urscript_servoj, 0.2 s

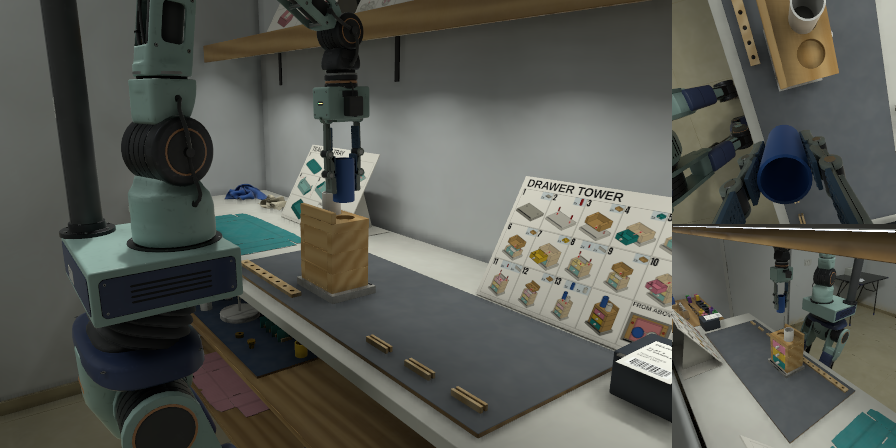R joints -15 1 -10 123 -1 56 -85, 379 26 291, 1 -1 -100, 100 0 1, 43. Torso joints 404. Base. Camera -213 -849 466, 53 81 -24, 83 -55 -1
servoj([-0.2603, 0.0152, -0.1775, 2.1508, -0.0104, 0.9705, -1.4824])
rq_move(176)
set_torso([0.404])
set_base([0.000, 0.000, 0.0000])

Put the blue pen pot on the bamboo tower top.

servoj([-0.3100, 0.0905, -0.1258, 2.0109, 0.0052, 1.0374, -1.3902])
rq_move(194)
set_base([0.000, 0.000, 0.0001])
